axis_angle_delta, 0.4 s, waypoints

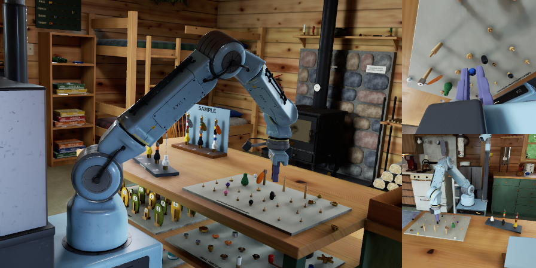R 595 -119 71, 0 0 -100, -69 -72 0, 12. Base. Camera -427 -871 432, 67 72 -19, 74 -67 6

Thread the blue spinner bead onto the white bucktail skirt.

position: -3.0 9.9 5.2; rotation: -0.01 -0.01 1.00 8.8; gripper: 0.9
base: 0.0 0.0 0.0
